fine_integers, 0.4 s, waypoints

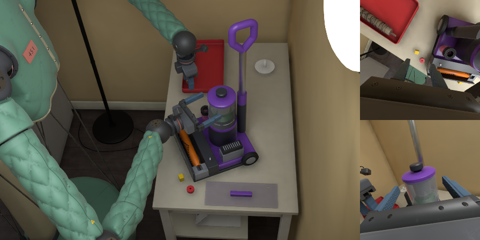R 672 37 262, 86 50 -1, 50 -86 -1, 110. L 595 234 183, 0 -1 -100, 34 -94 0, 50. Base. Camera 691 -1118 1652, -7 62 -78, 100 1 -8
67188,3701,26203,-19283,-5100,-19121,11000,59492,23414,18323,30894,5420,-31,5043,0,0,0

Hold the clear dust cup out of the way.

71885,6496,26250,-19204,-5074,-19133,11000,59489,23460,18253,30909,5425,-27,5043,-1,2,-3
